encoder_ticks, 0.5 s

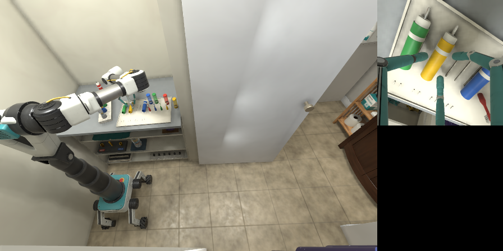R joints 77 48 -101 103 80 -75 146, 529 -241 44, -9 0 -100, 1 -100 0, 51, tips 0 -32 199, 28 16 199, -28 16 199. Torso joints 478. Base. Camera -407 -776 998, 59 6 -81, -2 -100 -9
2921,2598,901,3221,2962,1196,3710,51,0,-32,199,28,16,199,-28,16,199,478,0,0,2048

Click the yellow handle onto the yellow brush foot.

2903,2590,898,3207,2947,1212,3707,52,0,-32,199,28,17,199,-28,16,199,479,0,0,2048
